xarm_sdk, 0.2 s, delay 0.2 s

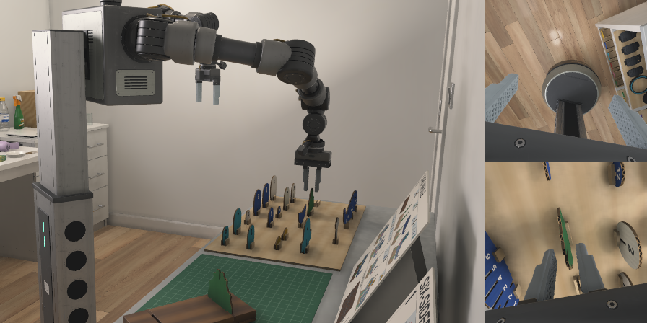R 566 -362 96, 0 0 -100, -58 82 0, 24. L 500 168 333, 0 0 -100, 0 -100 0, 110. Base. Camera -604 -1583 515, 58 79 -20, 81 -59 3
right.set_servo_cartesian([565.9, -361.8, 95.9, 179.9, -0.2, -144.6])
right.set_gripper_position(189)
left.set_servo_cartesian([500.5, 168.2, 332.7, -180.0, 0.0, 0.0])
left.set_gripper_position(850)
base.move(0.0, 0.0, 0.0)

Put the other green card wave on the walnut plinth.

right.set_servo_cartesian([565.8, -361.8, 81.4, 180.0, -0.1, -144.6])
left.set_servo_cartesian([500.6, 168.3, 332.6, -180.0, 0.0, 0.0])
